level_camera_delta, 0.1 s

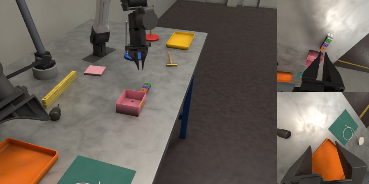R -243 422 584, 46 89 -7, 54 -34 -77, 75. L 18 445 930, 8 97 -25, 99 -10 -7, 12. Camera 1340, 1 51 86, 100 -2 0

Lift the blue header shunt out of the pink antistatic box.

L491505456506527501501
